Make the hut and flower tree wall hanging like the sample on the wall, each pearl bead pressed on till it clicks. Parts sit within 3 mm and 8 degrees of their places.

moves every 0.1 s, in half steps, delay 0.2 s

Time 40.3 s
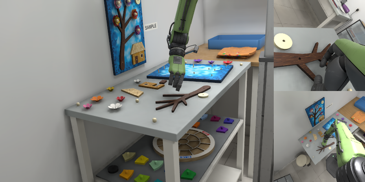C519 R531594499479598502490499400011t517528606i518566608m506543574r490540566e561479514

R498516500502508500500t500504500i500496500
R500510502t500505500i500495500
R500506500i500495500
Ri500495500
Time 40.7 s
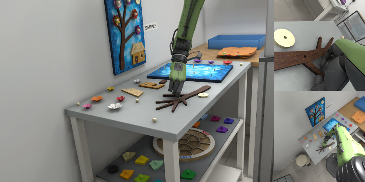C519 R532600499480598504481500402011t517528606i518566608m506543574r490540566e563485510

Rt500502500i500496500
Ri500496500
Rt500503500i500496501
Rt500498500
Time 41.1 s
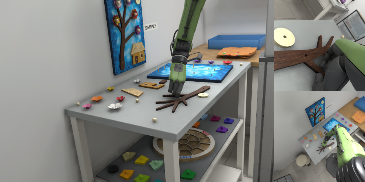C519 R531601498479598504480500402003t517533606i518560607m506543574r490540566e564485510

Rt500502498i500498499r500500499
R502500507t501506497i501495497m500500497r500500497
R503492505500496500500t502510495i502493495
R498478501500490500500t501509496m500500497r500500497
R483456494500482500500t501508497i501493497m500500497r500500497
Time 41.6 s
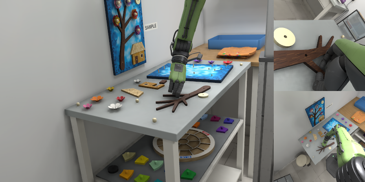C519 R532600499480598504480500402001t517535606i519557607m506543572r490540564e564485510

R466444488500478498500t500504499i500495499m500500497
R441450479500484498500t501503499i500496498m500500497r500500497
R423464471500492498500t501504498m500500497r500501497
R416472465t501505498i501495497m500500497
